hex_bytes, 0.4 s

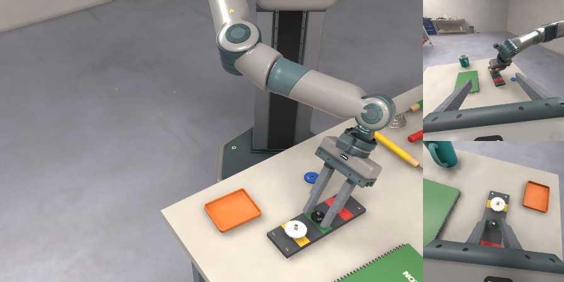R 200 810 656, -40 86 -30, -60 0 80, 41. L 488 608 714, -88 41 -23, -31 -14 94, 128. Camera 846, -3 66 75, 100 4 0

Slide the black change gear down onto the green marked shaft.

84D801758800800800AE88028067FC800800800000
